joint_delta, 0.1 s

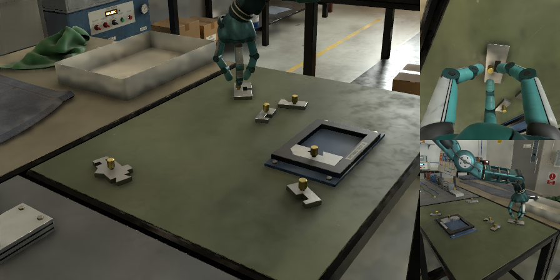R joints 32 38 46 30 -55 129, 569 -257 905, 0 0 -100, -99 -12 0, 30, tips 0 -23 152, 20 12 152, -20 12 152. Torso joints 811. Base. Camera -67 785 1336, 52 -73 -44, -83 -55 -5

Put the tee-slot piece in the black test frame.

R501510454514530475492t500505500i496497500m504498500 B500500500
